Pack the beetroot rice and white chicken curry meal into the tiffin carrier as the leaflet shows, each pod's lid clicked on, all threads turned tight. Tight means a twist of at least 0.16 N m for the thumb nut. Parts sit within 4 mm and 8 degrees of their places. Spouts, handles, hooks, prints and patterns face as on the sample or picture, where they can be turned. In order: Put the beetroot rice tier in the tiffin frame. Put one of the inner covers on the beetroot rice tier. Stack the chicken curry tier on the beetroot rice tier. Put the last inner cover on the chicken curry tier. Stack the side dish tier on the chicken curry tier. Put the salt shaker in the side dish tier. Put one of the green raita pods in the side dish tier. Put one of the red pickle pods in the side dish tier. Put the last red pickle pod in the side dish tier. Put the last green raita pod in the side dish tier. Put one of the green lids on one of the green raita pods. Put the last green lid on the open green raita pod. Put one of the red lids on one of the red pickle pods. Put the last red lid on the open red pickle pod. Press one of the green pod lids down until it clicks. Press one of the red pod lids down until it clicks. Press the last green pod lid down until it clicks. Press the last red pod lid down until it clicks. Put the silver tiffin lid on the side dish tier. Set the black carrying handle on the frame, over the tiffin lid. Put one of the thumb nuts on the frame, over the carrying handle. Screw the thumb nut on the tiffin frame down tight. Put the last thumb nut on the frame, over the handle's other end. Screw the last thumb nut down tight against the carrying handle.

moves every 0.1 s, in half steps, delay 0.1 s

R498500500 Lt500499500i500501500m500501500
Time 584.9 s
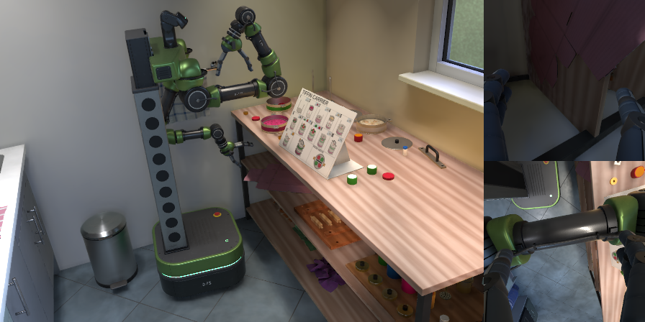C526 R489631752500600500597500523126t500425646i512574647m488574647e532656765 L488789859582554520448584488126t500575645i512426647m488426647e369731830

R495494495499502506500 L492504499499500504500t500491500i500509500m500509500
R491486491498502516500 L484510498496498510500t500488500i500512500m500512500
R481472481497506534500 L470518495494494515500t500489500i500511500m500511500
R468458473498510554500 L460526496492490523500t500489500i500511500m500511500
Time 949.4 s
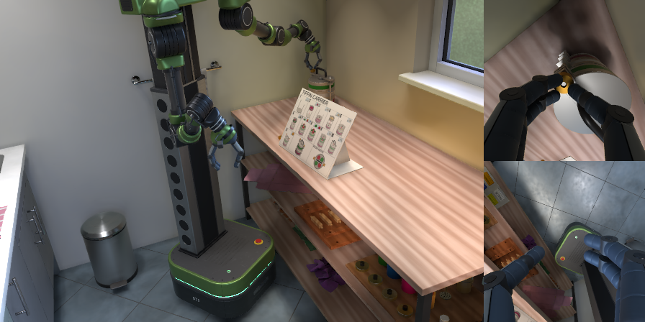C526 R479679620500600500400500503048t500467646i512532646m488532647e434673685 L599684920499600500595501469007t500513646i512489648m488488648e539619852

L500492500499494498500
L498490501499460498500
L497492500499422498500i500499497m500504497
L496494498500394500500i500499498m500505497
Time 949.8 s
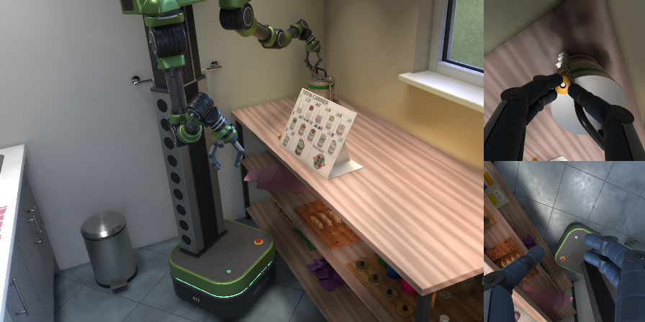C526 R479678620499600500400499503048t500467646i512532646m488532647e434673685 L599684921499600500598501482009t500513646i512490648m488484649e539623851

L496494495500384500500m500504498
L497496497502382499500
L500500497502388499500
L500510500502422499500
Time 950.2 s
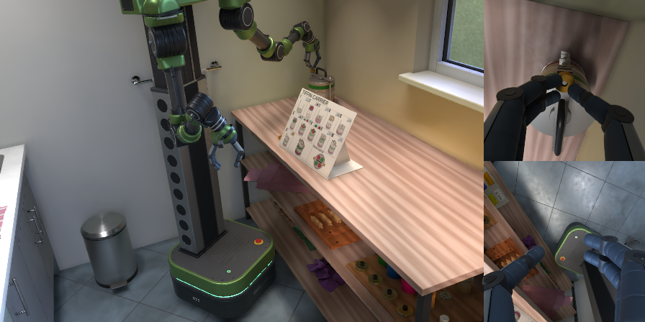C526 R479679620499600500400499503048t500467646i512532646m488532647e434673685 L599683921500600499587501550007t500513646i512489646m488489646e536636842

L500520500502468499500
L497518500500530500500
L497512497500578500500
L497512500498608501500i500500501
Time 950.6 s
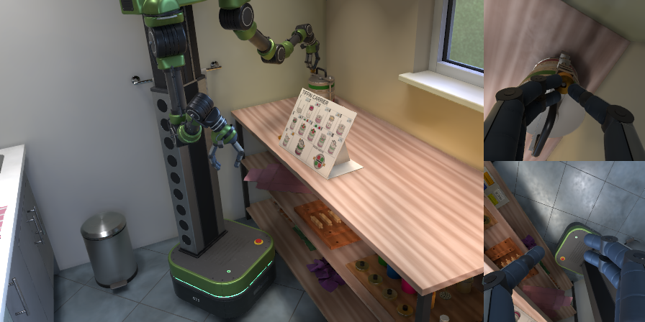C526 R479679619499600500400499503048t500467646i512532646m488532647e434673685 L599685920500600500580500560006t500513646i512489646m488490646e537639839

L498510501499618498500t500499500i500500502m500497502
L498510501499620498500m500495503
L498508501497614497500i500500503m500493503
L500500500497582497500i500499503m500492503
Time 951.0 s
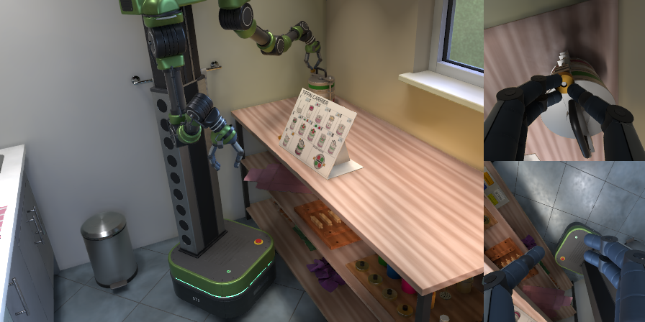C526 R478679619500600500400500503048t500467646i512532646m488532647e434673685 L599685920499600500600501495006t500512646i512489646m488490646e537630846

L500490500497540497500
L498490501499478498500i500500499m500501499
L498492501499428498500i500500497
L497494497500396497500
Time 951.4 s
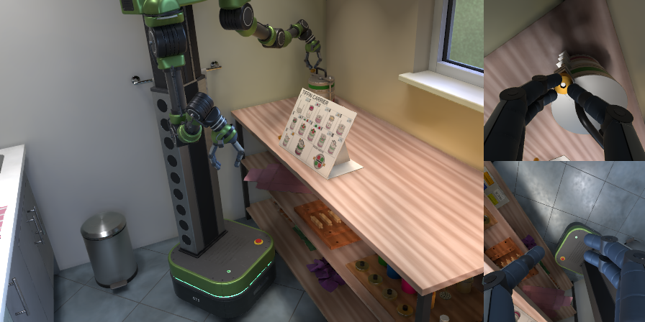C526 R479678620499600500400499503048t500467646i512532646m488532647e434673685 L599684921499600500598501481008t500512646i512489648m488486648e539622851

L496494495502386499500i500499499
L496496495502382499500i500499501
L499498498502386499500i500500501
L500510500502418499500
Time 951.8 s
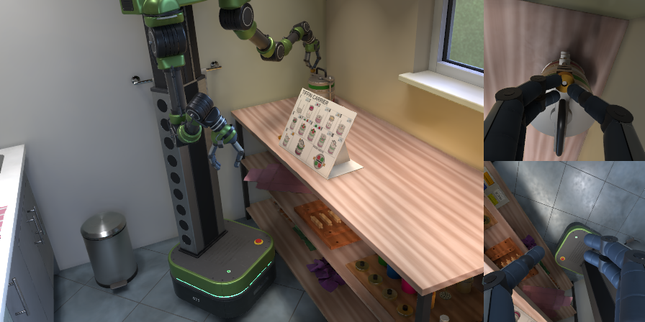C526 R479679620499600500400499503048t500467646i512532646m488532647e434673685 L599683920500600499587500549007t500512646i512488646m488488647e536636842

L500520500500462500500
L499518498500524500500
L497512497500574500500m500501500
L497512500500606500500
